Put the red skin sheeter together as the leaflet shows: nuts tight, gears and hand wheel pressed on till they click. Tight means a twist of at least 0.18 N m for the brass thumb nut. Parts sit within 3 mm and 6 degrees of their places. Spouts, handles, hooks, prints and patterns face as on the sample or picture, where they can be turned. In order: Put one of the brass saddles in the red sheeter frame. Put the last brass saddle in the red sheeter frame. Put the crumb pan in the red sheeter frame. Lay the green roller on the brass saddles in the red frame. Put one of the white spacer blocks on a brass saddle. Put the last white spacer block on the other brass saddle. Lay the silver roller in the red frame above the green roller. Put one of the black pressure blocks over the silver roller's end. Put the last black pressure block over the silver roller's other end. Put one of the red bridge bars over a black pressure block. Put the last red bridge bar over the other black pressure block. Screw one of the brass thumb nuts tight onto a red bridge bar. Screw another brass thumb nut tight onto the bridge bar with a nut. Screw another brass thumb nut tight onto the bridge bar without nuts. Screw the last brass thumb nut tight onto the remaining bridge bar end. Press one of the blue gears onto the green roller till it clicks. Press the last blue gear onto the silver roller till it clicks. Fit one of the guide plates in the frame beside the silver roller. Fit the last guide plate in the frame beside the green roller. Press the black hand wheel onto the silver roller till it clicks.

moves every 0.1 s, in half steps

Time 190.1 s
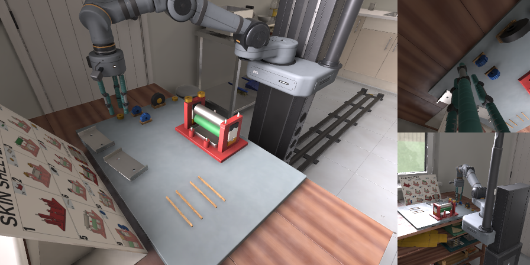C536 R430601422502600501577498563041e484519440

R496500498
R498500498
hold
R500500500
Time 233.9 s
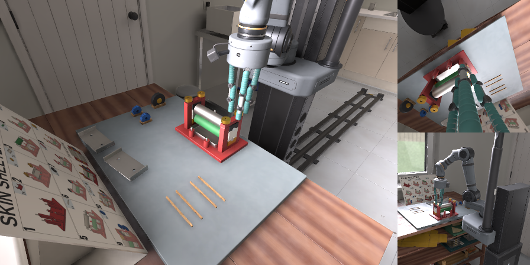C536 R529579386500600500579500439034e554475431

R500500500500472500500
R500500500500442500500
R500500500500418500500
R500500500500400500500
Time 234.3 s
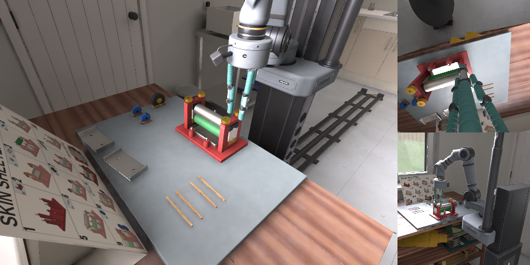C536 R529579386500600500596500473034e553475431

R500500500500392500500
R500500500500392498500
R500500500500392498500
R500500500500390500500
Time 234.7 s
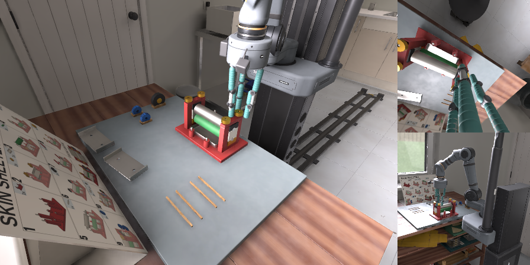C536 R529579386501600501586499552034e550475432

R500500500500390500500
R500498500500392498500
R500500500500392498500
R500500500500390500500
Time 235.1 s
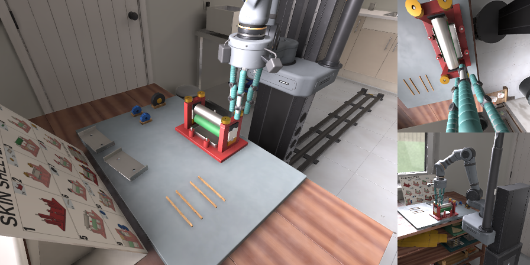C536 R529579386501600501520499598034e548475433

R500500500500390500500
R500500500500390498500
R500500500500392498500
R500500500500392498500
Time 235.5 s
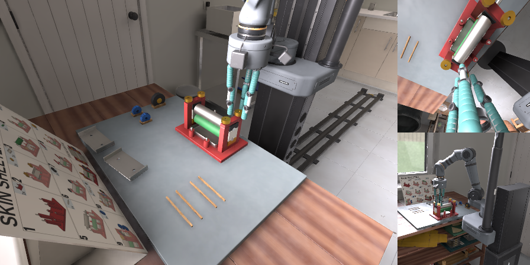C536 R529579386500600501442499581034e545476434

R500500500500390500500
R500500500500390500500
R500500500500392498500
R500500500500392498500
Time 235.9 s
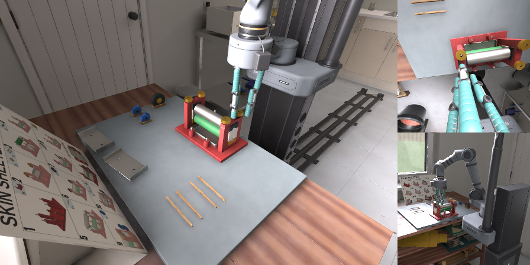C536 R529579386500600501401500512034e544477435

R500500500500390500500
R498500500500390500500
R500500500500390500500
R500500500500392498500
